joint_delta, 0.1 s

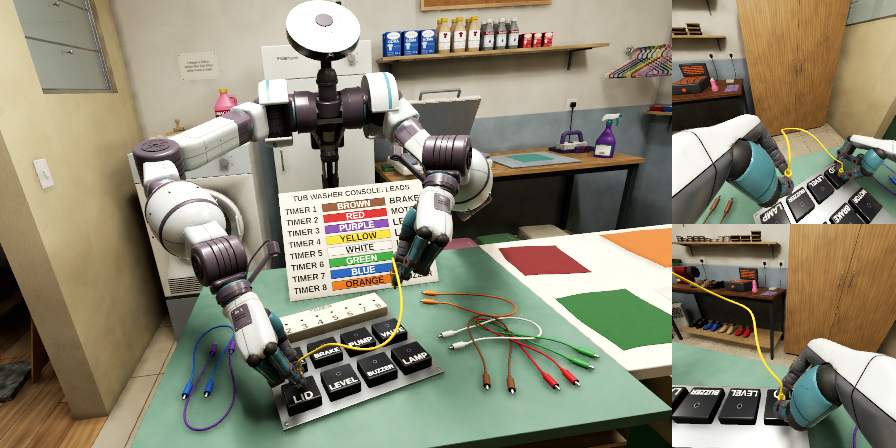R joints 97 40 -97 72 83 -28 45, 917 -171 61, 1 47 -88, 100 -1 1, 0, tips 24 45 153, 27 71 155, 9 55 79. L joints 70 22 -34 88 45 -73 45, 869 34 213, 0 -50 -87, -100 0 0, 0, tips 21 -44 153, 24 -70 154, 9 -56 79. Torso joints 510. Base. Camera 1442 -127 536, -93 8 -35, 11 99 -7

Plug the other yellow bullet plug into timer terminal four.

R495497500493503502493500t502525490i502474489m500500501 L502499500497500500499500t503482494i503518494m500500500 B500500500
